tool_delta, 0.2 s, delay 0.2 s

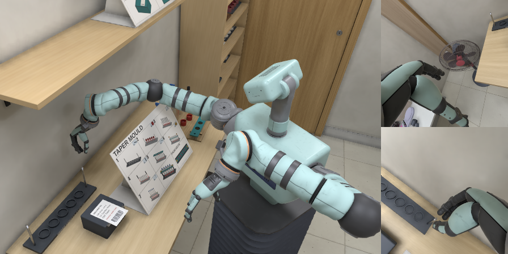R -360 828 906, 15 95 -27, -91 24 34, 13, tips 13 27 104, 18 52 105, 3 52 106. L 67 690 551, 0 100 0, 81 0 58, 81, tips 13 10 103, 18 -89 104, 3 -90 105. Base. Camera 1067, 3 61 79, 100 -5 0

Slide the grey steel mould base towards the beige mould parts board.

R506506509508490503499t500500500i500500500m500500499 L500500500 B500500500
